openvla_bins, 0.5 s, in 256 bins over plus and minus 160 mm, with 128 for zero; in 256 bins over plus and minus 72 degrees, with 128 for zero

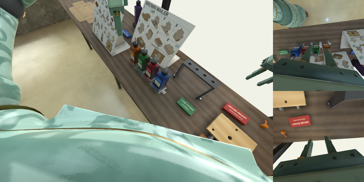R 569 -52 436, 0 43 90, -71 -64 30, 40. L -76 -264 386, 1 43 90, -28 -87 41, 40. Base. Camera 566, 0 -43 -90

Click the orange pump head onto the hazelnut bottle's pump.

195 198 119 128 122 116 93 128 128 128 128 128 128 92 128 128 128
